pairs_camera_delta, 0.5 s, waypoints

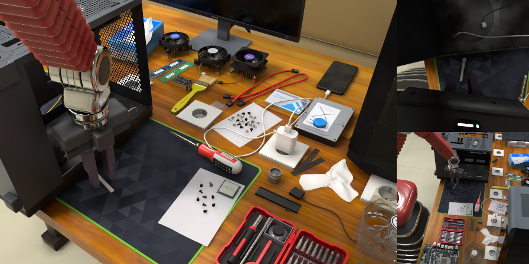R -198 91 787, -6 71 71, 73 -45 51, 24. Camera 600, -1 -76 -65

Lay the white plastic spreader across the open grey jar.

position x=+0 y=+3 z=+3
